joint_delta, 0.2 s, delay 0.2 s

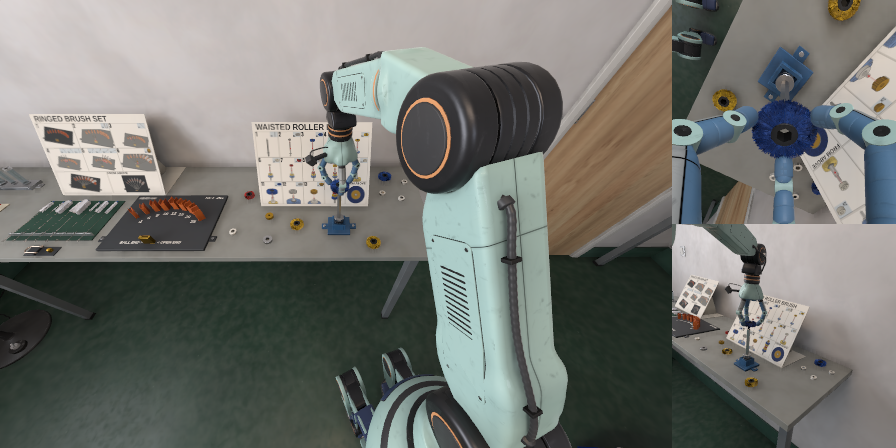R joints 1 22 76 0 72 14, 533 -10 200, -1 -1 -100, 97 -25 -1, 52, tips 0 -34 146, 30 17 146, -30 17 146. Torso joints 189. Base. Camera 50 183 634, 60 -22 -77, -35 -94 0

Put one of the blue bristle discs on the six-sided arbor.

R500508521500470501486t500509498i487493496m514494496
